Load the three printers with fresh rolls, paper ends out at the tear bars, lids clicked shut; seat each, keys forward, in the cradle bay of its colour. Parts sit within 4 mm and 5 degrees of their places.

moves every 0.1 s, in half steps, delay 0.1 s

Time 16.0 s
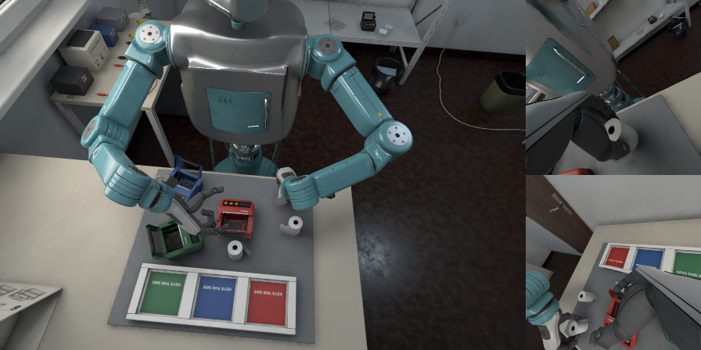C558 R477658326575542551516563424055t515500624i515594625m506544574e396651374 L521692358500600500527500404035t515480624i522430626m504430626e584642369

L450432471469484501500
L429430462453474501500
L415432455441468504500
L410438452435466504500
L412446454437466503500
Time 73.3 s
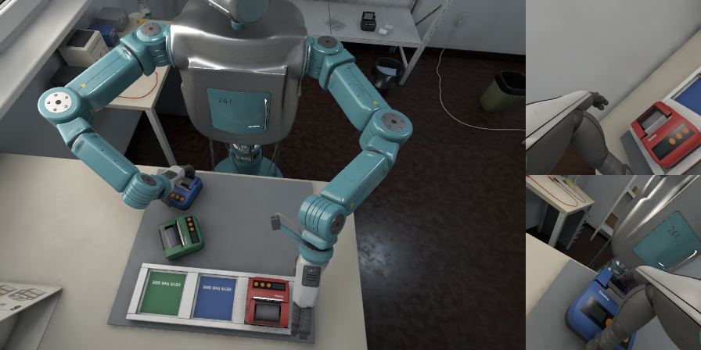C558 R436698361502600504540495592096t515489622i521611620m504610623e379633379 L522668278498600496509504600096t515528613i521378613m504378615e573625360

R500492502e498488500
R500486502
R500478500
R500472498
R503456495
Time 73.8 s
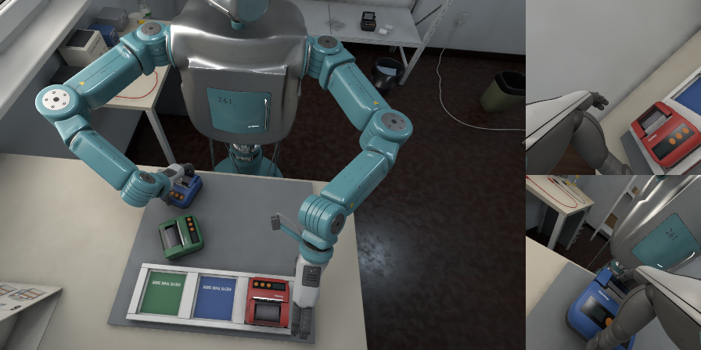C558 R436695361502600504540495592096t515490623i521612620m504611623e378631379 L522668278498600496509504600096t515528613i521378613m504378615e573625360

R505442488500504502500
R517434469501518512500
R528434446499536523500e538456472
R537448433495554528500e541456473
R538464431489566530500e538458478
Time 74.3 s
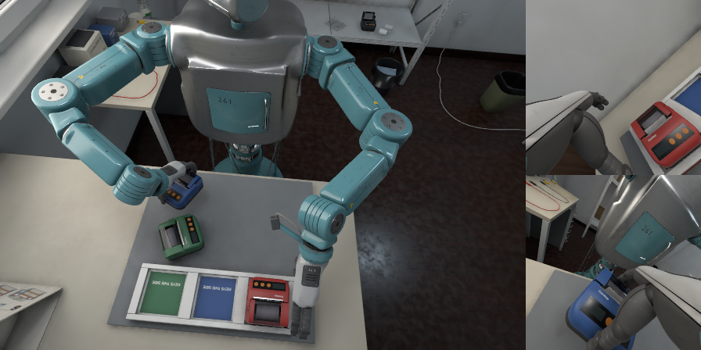C558 R440680353492600504556501583096t515490623i521612620m504611623e382624376 L522668278498600496509504600096t515528613i521378613m504378615e573625360

R536476431484570527500e533462484
R534480430479572522500t499523503m501485502e524466490
R534484430475574516500e521466493
R535486432474574513500e517470496
R533488432473574509500e516470498
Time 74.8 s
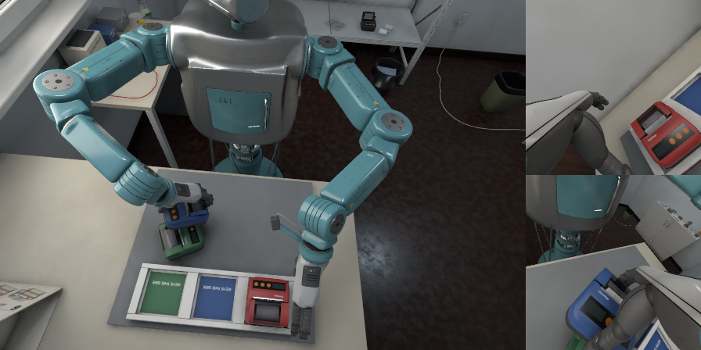C558 R449675334472596500592527529096t515489623i521612620m504611623e390614372 L522668278499600496509504600096t515528613i521378613m504378615e573625360

R533490434472574505500e520468497
R531490433471574501500e522464499
R531492433473574499500e530466497
R531492433471572493500e534466496
R531494435470572489500e538470495
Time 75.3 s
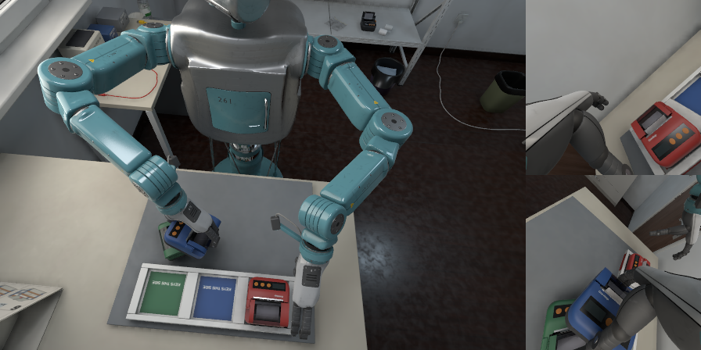C558 R457673316469595499586528458096t515489623i521612620m504611623e397606371 L522668278498600496509504600096t515528613i521378613m504378615e573624360

R527496436471572484500e542474494
R527496436472572480500e548480492
R528498437472570478500e540504488
R528504439471568474500e530540480 Le500504498
R526508438470568470500e532548480
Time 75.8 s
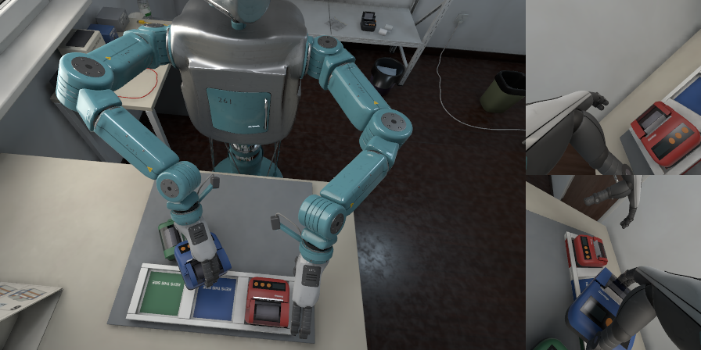C558 R465673299482598492543500410096t515489623i521612620m504611623e409601369 L522669279498600496509504600096t515528613i521378613m504378615e573625360

R524512440472564470500
R522526449475554473500
R518540456480540478500
R512546472488522486500
R505544488
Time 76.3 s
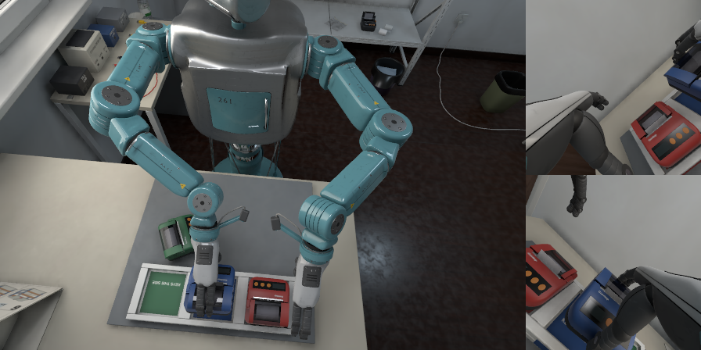C558 R472680284498597477494476403096t515489623i521612620m504611623e419614364 L522668278499600496509504600096t515528613i521378613m504378615e573625360

R501532498498502500500
R500522500
hold
hold
hold
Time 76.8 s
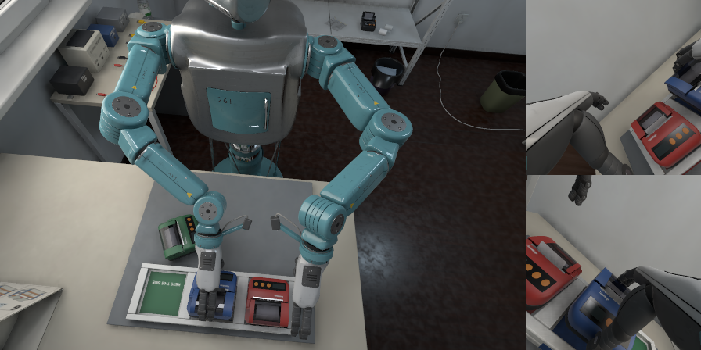C558 R472686283498597475492475403096t515489623i521612620m504611623e422621363 L522668278498600496509504600096t515528613i521378613m504378615e573625360

Ri498487504m501484503
hold
R498500500502500500500
R498504499504500501500
R497508497507498502500
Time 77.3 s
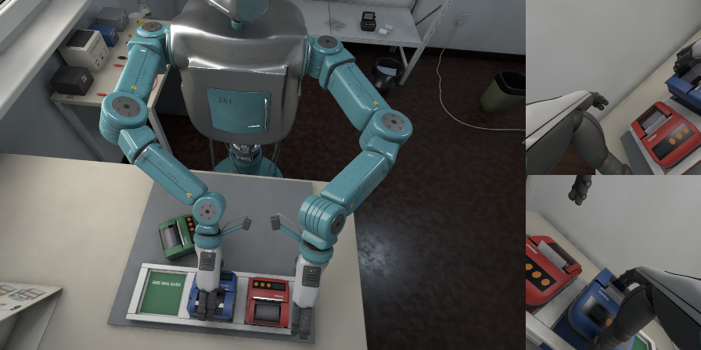C558 R472687284498597476492476403096t515489623i521612620m504611624e422621363 L522668278498600496509504600096t515528613i521378613m504378615e573625360

R499508496507498504500
R499506496507500504500
R499506496509500502500
R499508496509500502500
R501510496509500502500
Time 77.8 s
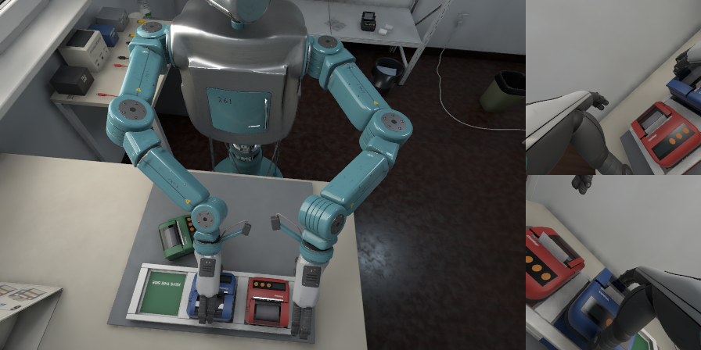C558 R471690283495599484493483402096t515489623i521612620m504611624e425623363 L522668278498600496509504600096t515528613i521378613m504378615e573625360

R503506497507500502500
R504504501
R505502505502500500500e500510500
R506500507e496512499
R503500505503500497500
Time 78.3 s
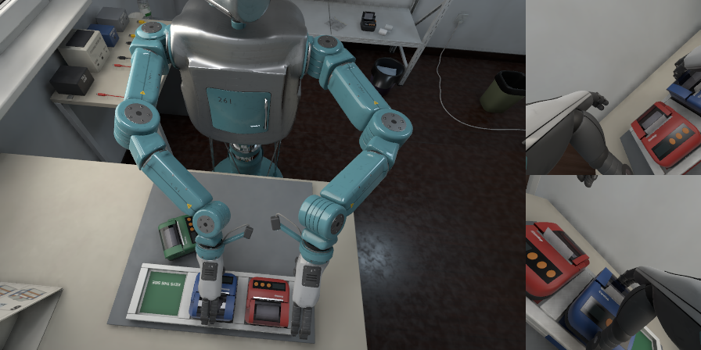C558 R473692283494599488493488401096t515489623i521612620m504611624e427626363 L522668278498600496509504600096t515528613i521378613m504378615e573625360

R500504502505500495500
R498508499506500492500
R498510499506500492500
R498508499504500493500
R495508497504500493500
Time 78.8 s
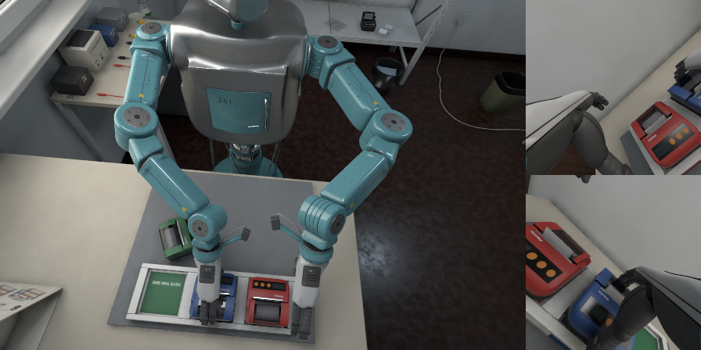C558 R472694283499600493493493401096t515489623i521612620m504611624e427628363 L522668278498600496509504600096t515528613i521378613m504378615e573625360

R495506497
R498504499
R500502500t499523503i500488504m500484502
hold
hold
R500502500t499513502i500493502m500491501
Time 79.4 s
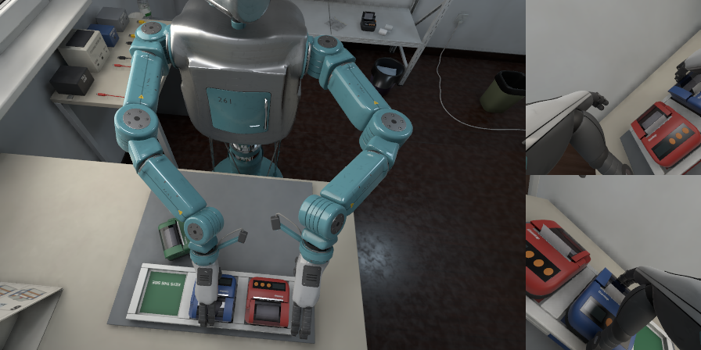C558 R472695282502600494492495400096t515489623i521613620m504611624e426630363 L522668278498600496509504600096t515528613i521378613m504378615e573625360

R500500500t500501500i500499500m500499500
Rt500499500i500501500m500501500
R500496500t500498500i500501499m500501499
R500490500t500498500i500501499m500501499
R500484500t500498500i500502498m500502498
R498478500t500493497i500509494m500507495
R495470505t500488493i500514489m500511491
R482460527500506500500t500484490i500512491m500512490
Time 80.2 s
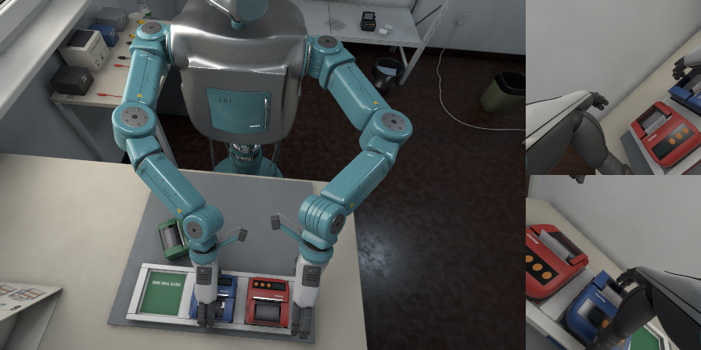C558 R472692282502600494492494400096t515484621i521617617m504615621e425628363 L522668278498600496509504600096t515528613i521378613m504378615e573625360

R466454552500516502500
R449464577502536501500t498494495i500503498m500502498e436448508
R439476594502556500500t500499498m500499501e443450512
R434486599502570500500i500500501
R435490596504576501500i500498502
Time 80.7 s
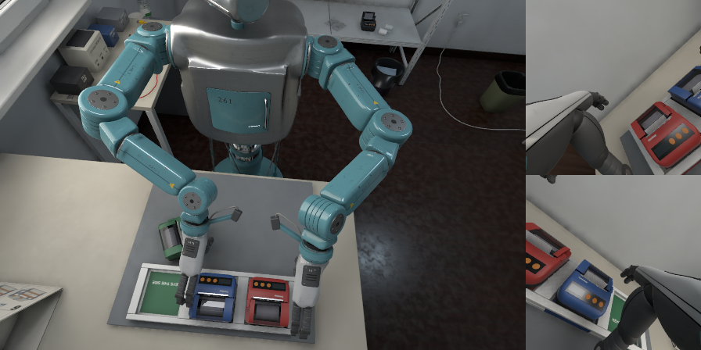C558 R462683297501600494469495405096t514468611i521629607m504626612e411617365 L522668278498600496509504600096t515528613i521378613m504378615e573625360

R444496588505576503500i500496503
R451500576505574503500i500496503e502498500
R461504559502564501500e504500499
R472508544502554501500
R482512527502538501500i500499501
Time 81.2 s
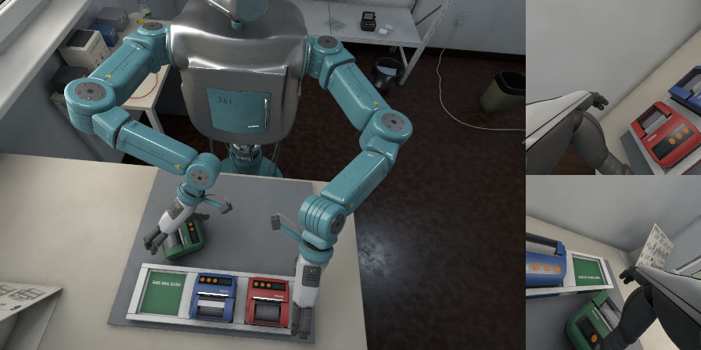C558 R447682319497600496418496444096t515469611i521625611m504625613e407614366 L522668278498600496509504600096t515528613i521378613m504378615e573625360

R491516515502524501500
R497514505502512501500
R500510502
R500506500
hold
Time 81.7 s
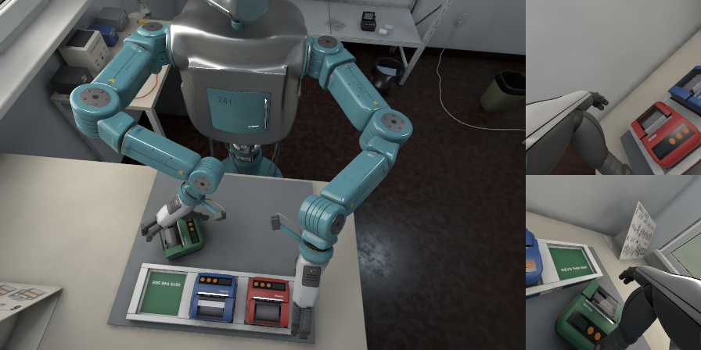C558 R445685323496600498408496462096t515469611i521624612m504625613e409617365 L522668278498600496509504600096t515528613i521378613m504378615e573625360

hold
hold
R500520500t500504503i500494504m500495504
R500540500
R500552500500500498500t500504503i500495504m500495504
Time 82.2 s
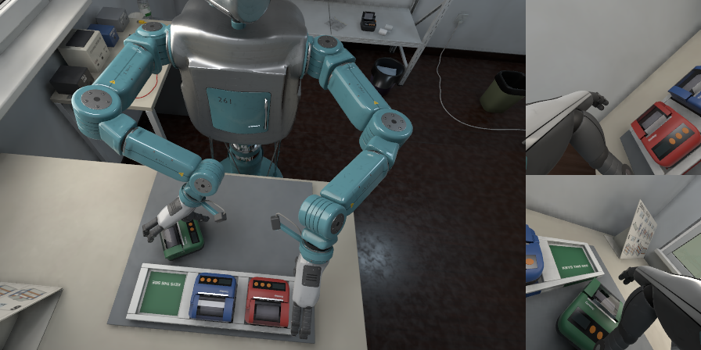C558 R445688323496600499408496462096t515470613i521622614m504623615e409618365 L522668279498600496509504600096t515528613i521378613m504378615e573625360

R500552500i500496503m500495503
R500542500t500502501i500496503m500495504
R500530502t500502501i500495503m500495503
R500516500t500503502i500495503m500495503
R500506500t500504502i500497502m500495503
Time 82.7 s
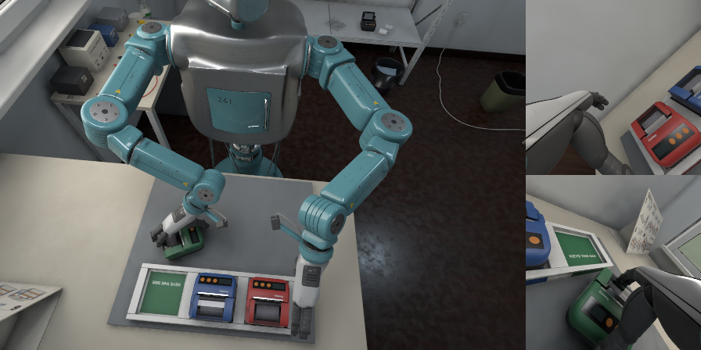C558 R445699323497600499408496462096t515475616i521615619m504615620e410626365 L522668278498600496509504600096t515528613i521378613m504378615e573625360

Rt500504503i500501500m500495503e504494499
Rt500504502i500501499m500495503
Rt500504502m500495503
R500498500t500503502m500500499
Rt500502502m500501499
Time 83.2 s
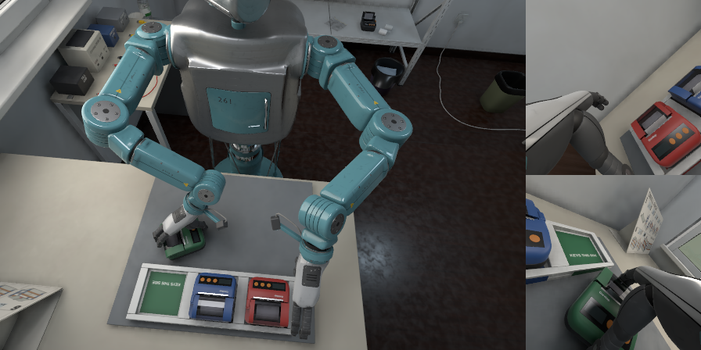C558 R445699323497600498408496462096t515481619i521615619m504610624e410625364 L522668278498600496509504600096t515528613i521378613m504378615e573625360

Rt500504503
R500498500t500506503
R500496498t500507502i500498501m500497501
Rt501517504i500491504m500493502
Rt501526504i500484505m500488502
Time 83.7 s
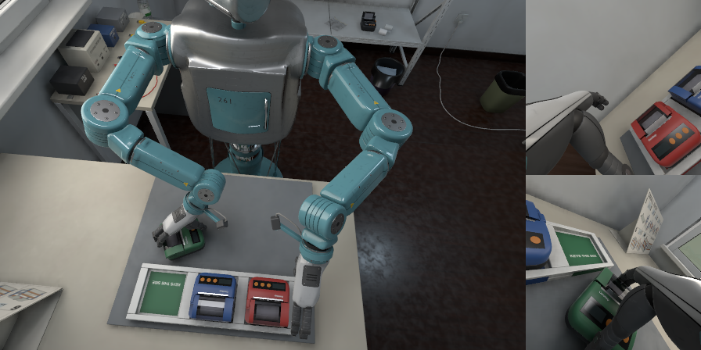C558 R445698323497600499408497461096t515485622i521614619m504611623e410625365 L522668279498600496509504600096t515528613i521378613m504378615e573625360

Rt500529504i500483505m500486502
hold
hold
R498492500
R498484500
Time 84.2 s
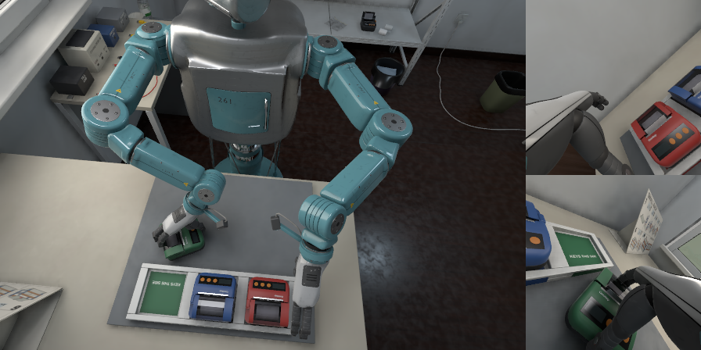C558 R445698323496600498408496462096t515488623i521611620m504610624e410625364 L522668278498600496509504600096t515528613i521378613m504378615e573625360

R500470498500500502500
R500458494499496504500
R499450478495484512500
R494452460488468519500
R490462443485450522500e499466502
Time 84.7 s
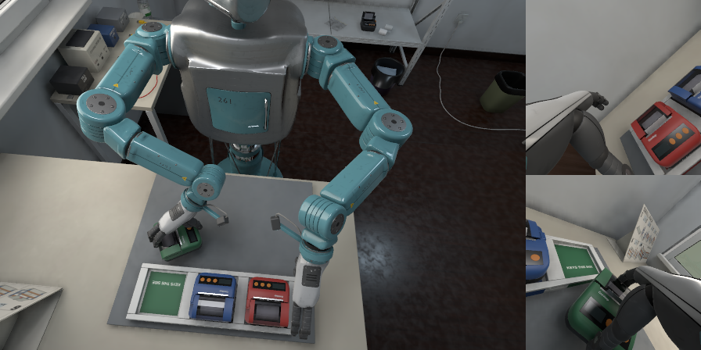C558 R444689319491599495412490454096t515488623i521611620m504610624e410621365 L522668278498600496509504600096t515528613i521378613m504378615e573625360

R487472431486436518500e479466507
R483478424490430511500e454468515
R481482422495428503500e439482519
R479486425498428500500e435488522
R480492429498432500500t500527503i499485504m501486502e445496520
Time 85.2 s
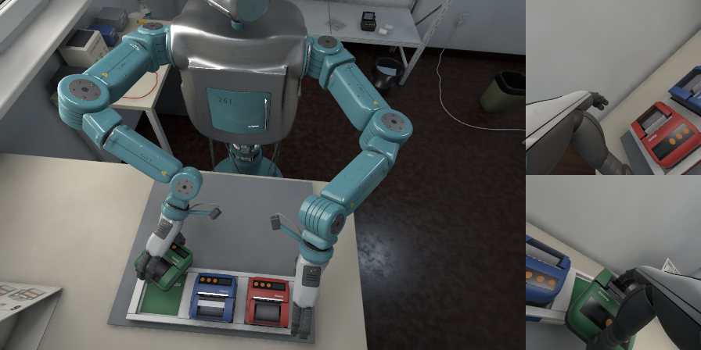C558 R440684300488597479454476415096t515488623i521611620m504610624e403613367 L522668278498600496509504600096t515528613i521378613m504378615e573625360

R485496438498442499500e457504517
R488502453500456498500e470510512
R493510471500472498500e486514503
R496518484e496518499
R498516492498496499500e501512498
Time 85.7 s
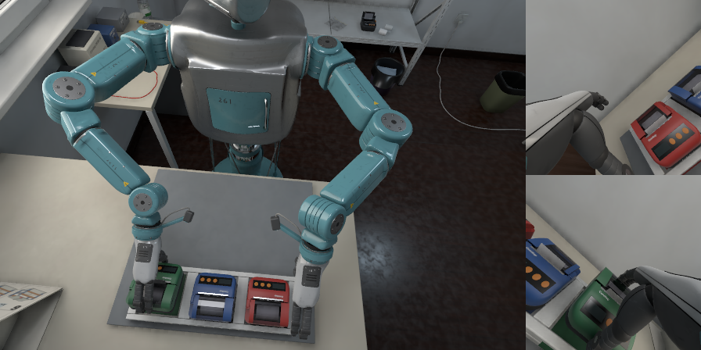C558 R437685287497597476492476403096t515489623i521612620m504611624e393614371 L522668278498600496509504600096t515528613i521378613m504378615e573625360

R500510498
R500500500
hold
Rt500525503m500484502
hold
R500498500
R500502498505500503500
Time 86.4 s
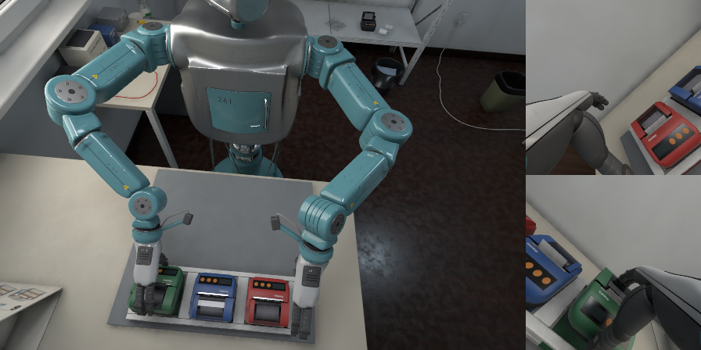C558 R437687286498597475492475403096t515489623i521612620m504611624e393616370 L522668278498600496509504600096t515528613i521378613m504378615e573625360

R501506496512500505500
R501506496514500507500
R501506496512500507500
R501506496510500506500
R501508496509500504500
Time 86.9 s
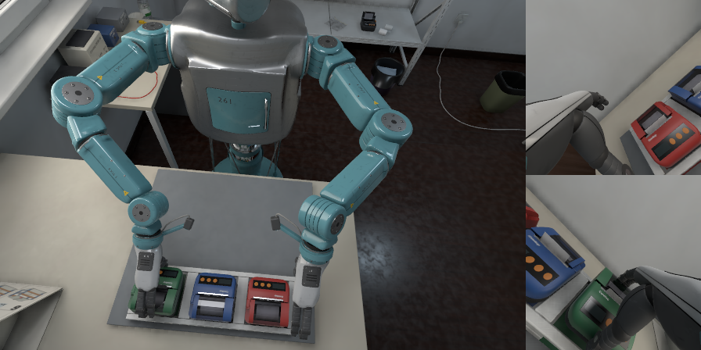C558 R437689286494598484493483402096t515489623i521612620m504611624e398616369 L522668278498600496509504600096t515528613i521378613m504378615e573625360

R501508498509500502500t498525503
R504506501e501514498
R507504504e496516499
R505502505501502498500
R505498505
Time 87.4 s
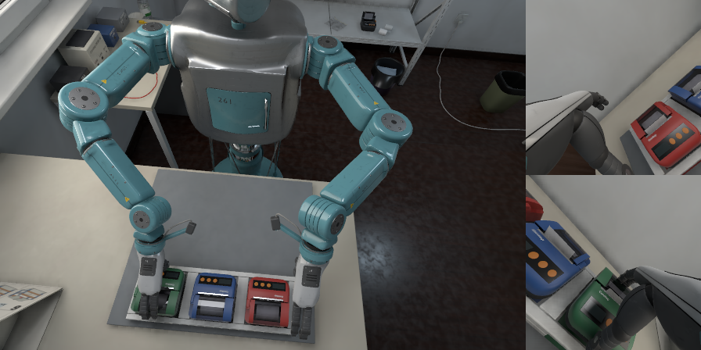C558 R438692286492599490493489401096t515489623i521612620m504611624e400619367 L522668278498600496509504600096t515528613i521378613m504378615e573625360

R502502501503500495500
R500506500507500494500
R498510499506500492500
R498508499504500493500
R495508497505500495500
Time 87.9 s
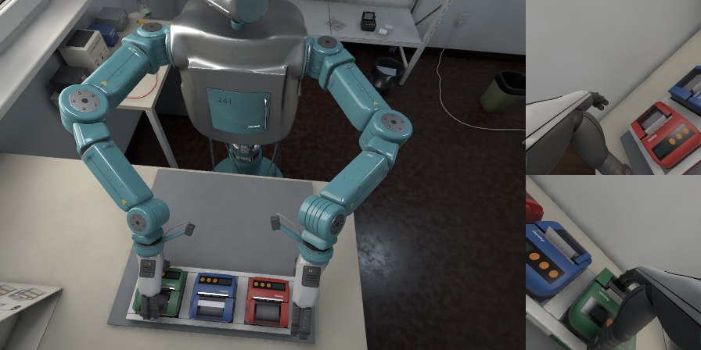C558 R438693286497600494492493401096t514489623i521612620m504611624e400620367 L522668278498600496509504600096t515528613i521378613m504378615e573625360

R495506497503500497500
R497504497501500498500
hold
R500500500
hold
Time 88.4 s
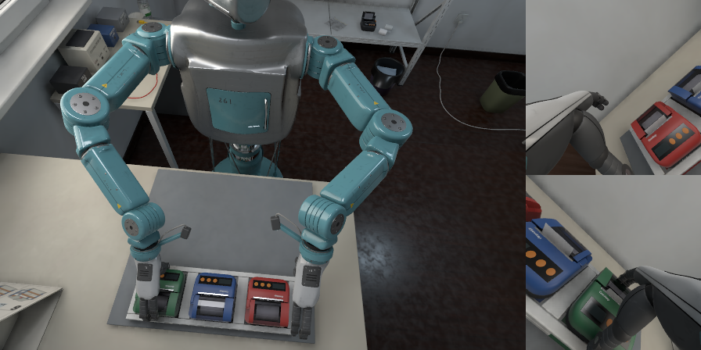C558 R437695285500600496492496400096t514489623i521612620m504611624e399622367 L522668278498600496509504600096t515528613i521378613m504378615e573625360

hold
R500498500500498500500
R504496499500496500500t500524503m501483502
R508496498500494500500
R510494498500494500500
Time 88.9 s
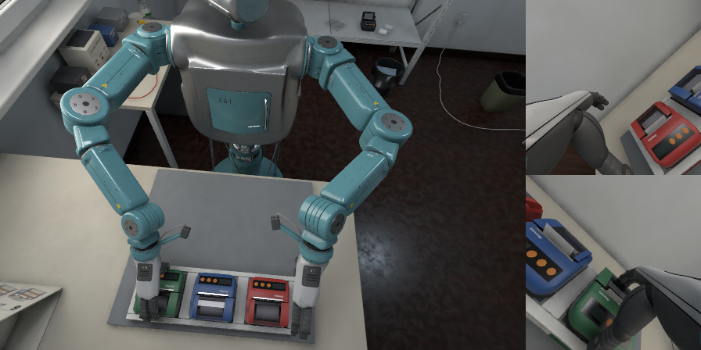C558 R437695285500600496493496400096t514489623i521612620m504611624e399622367 L522668278498600496509504600096t515528613i521378613m504378615e573625360

hold
hold
R506498500499498494500
R504502501498498492500
R500504500498496492500
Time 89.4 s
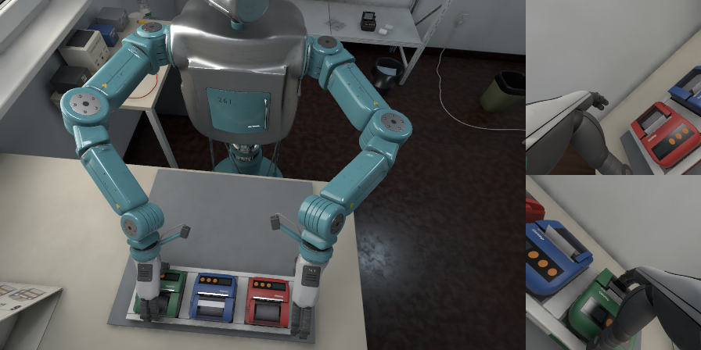C558 R438695285501600496495496400096t515489623i520612620m503611624e399622368 L522668278498600496509504600096t515528613i521378613m504378615e573625360

R502502500499496494500
R502502501499498496500
hold
hold
R504504499t498518503i500488504m502488502
